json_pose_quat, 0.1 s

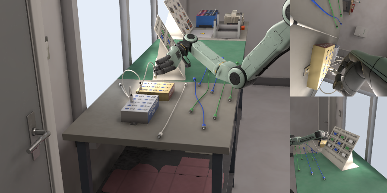R 687 -169 96, 85 36 -39, -35 93 9, 1, tips 23 41 129, 25 67 130, 8 55 75, -13 51 67. Base. Camera 274 1637 673, 23 -91 -35, -97 -23 -4
{"arm": {"position": [0.687, -0.169, 0.096], "rotation": [0.533, -0.126, 0.825, 0.137], "gripper": 0.001, "thumb": [0.023, 0.041, 0.129], "index": [0.025, 0.067, 0.130], "middle": [0.008, 0.055, 0.075], "ring": [-0.013, 0.051, 0.067]}, "base": [0.000, 0.000, 0.000]}

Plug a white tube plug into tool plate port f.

{"arm": {"position": [0.687, -0.168, 0.096], "gripper": 0.000, "thumb": [0.024, 0.050, 0.125], "index": [0.026, 0.059, 0.126], "middle": [0.008, 0.054, 0.075]}}
